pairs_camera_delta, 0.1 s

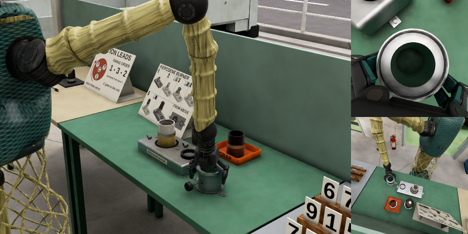R 128 231 1719, 10 79 60, 94 13 -32, 112. Base. Camera 909, 0 -93 -37

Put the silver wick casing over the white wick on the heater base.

position x=+5 y=-8 z=+16 rotation rx=+0.0 ry=+0.1 rz=-0.2 | base forward=+0 left=+0 turn_left=+0.0
